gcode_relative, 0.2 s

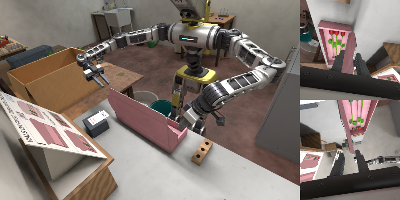R 565 -269 1072, 2 87 -50, -100 2 -1, 30. L 555 232 1031, 12 -47 -87, 99 -3 15, 30. Base. Camera 955 456 1535, -56 -55 -62, -64 77 -11

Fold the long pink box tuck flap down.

T1 G91 G1 X0.0 Y9.5 Z-5.2
